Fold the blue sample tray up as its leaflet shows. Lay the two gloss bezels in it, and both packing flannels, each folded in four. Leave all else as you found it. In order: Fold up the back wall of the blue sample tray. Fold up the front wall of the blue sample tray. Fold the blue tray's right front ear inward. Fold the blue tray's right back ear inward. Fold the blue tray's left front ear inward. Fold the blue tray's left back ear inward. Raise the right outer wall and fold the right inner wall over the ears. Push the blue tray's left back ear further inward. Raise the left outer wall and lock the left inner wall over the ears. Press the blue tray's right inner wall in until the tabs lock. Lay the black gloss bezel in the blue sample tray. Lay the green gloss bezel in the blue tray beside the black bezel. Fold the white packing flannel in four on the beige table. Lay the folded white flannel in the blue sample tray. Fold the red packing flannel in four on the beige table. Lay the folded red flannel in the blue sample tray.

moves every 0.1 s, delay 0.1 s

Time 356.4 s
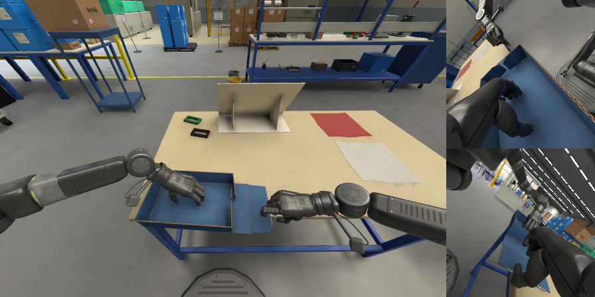C544 R537625296453588503412453505026t516519606i516575607m506544575r490540566l479539560e635564251 L467631312501600501400500507068t514495624i520412625m504411625r488409622l473410609e379573274 E500539

R496525490
R495523492499499500500
R495518496
R492512500
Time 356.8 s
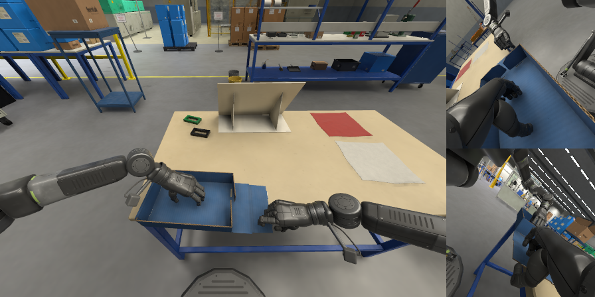C544 R536634292453588502412453505026t516519606i516575607m506544575r490540566l479539560e634566253 L467630312501600501400500507069t514495624i520412625m504411625r488409622l473410609e379572274 E500539

R489505501
R486501502e496509507
R485499501
R489497501
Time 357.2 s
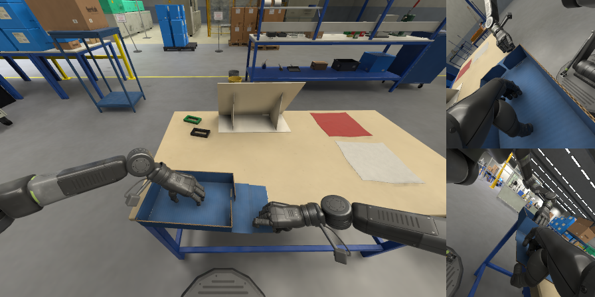C544 R531637292453588502412453505026t516519606i516575607m506544575r490540566l479539560e633569256 L467630312501600501400500507069t514495624i520412625m504411625r488409622l473410609e379572274 E500539

R494493502
R498489501
R499484501
R498479500
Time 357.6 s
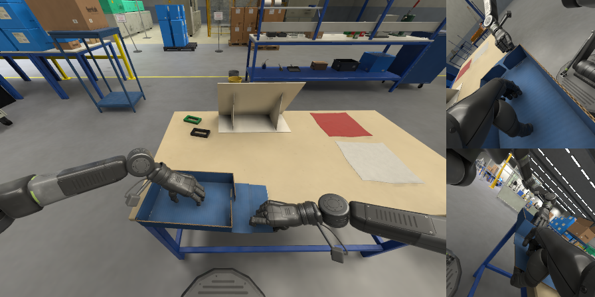C544 R529634292453588502412453505026t516519606i516575607m506544575r490540566l479539560e632570257 L467630312501600501400500507069t514495624i520412625m504411625r488409622l473410609e379572274 E500539

R496475501
R494473501
R492472501t501500500
R489473501
